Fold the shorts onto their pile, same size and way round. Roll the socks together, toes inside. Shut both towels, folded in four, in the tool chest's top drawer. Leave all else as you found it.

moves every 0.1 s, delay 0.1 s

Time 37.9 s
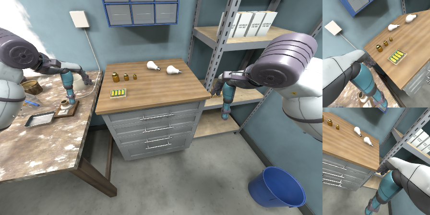C545 R555586339499600501506499600119t521486652i530630654m506630655e644582261 L402588361500600500494500400119t521513652i530370654m506370654e348598257 E504545

hold
E508499
E530496
E561491
E594486
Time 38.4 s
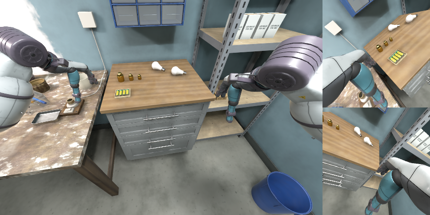C545 R562586335499600501513499599119t521486652i530630654m506630655e646582251 L411588367500600500488500401119t521513652i530370654m506370654e350598267 E507544

E622482
E641479
E650478
E647479
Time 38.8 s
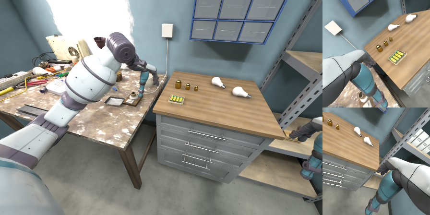C540 R612588277500600501567499574119t521486652i530630654m506630655e633584161 L506590389500600500433500425119t521513652i530370654m506370654e399600342 E542539

E632481
E607485
E573489
hold
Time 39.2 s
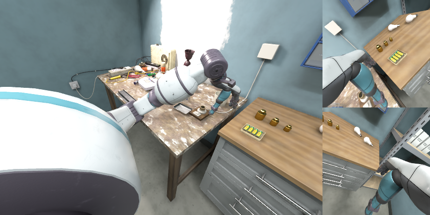C536 R622589219500600501593499536119t521486652i530630654m506630655e588586105 L578592367500600500407500464119t521513652i530370654m506370654e462602373 E569535

hold
hold
hold
hold
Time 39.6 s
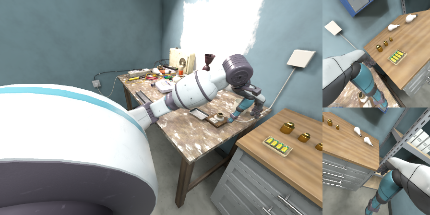C535 R621590207500600501596499527119t521486652i530630654m506630655e576586097 L591592358500600500404500472119t521513652i530370654m506370654e475602375 E574534

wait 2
E497500
E485500
E465498
E441497
E416495
